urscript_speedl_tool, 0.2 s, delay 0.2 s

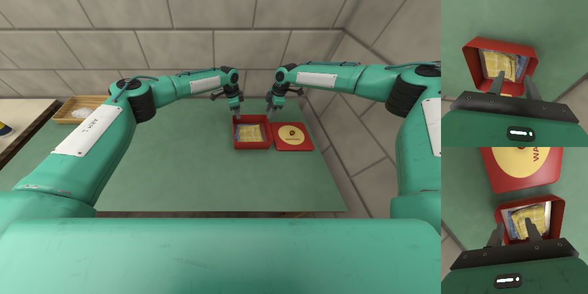R 253 525 590, -8 100 1, 0 1 -100, 47. L 91 525 589, 30 95 -1, 0 1 100, 44. Base. Head 0 54. Camera 664, 0 82 58, 100 0 0

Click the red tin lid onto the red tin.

speedl(in_tool([0.144, 0.043, 0.011, 0.00, 0.13, 0.00]), a=5) # right
rq_move(135) # right
speedl(in_tool([0.086, -0.030, -0.025, -0.01, -0.16, 0.00]), a=5) # left
rq_move(153) # left
set_base([0.000, 0.000, 0.00])
set_head([0.00, 0.00])
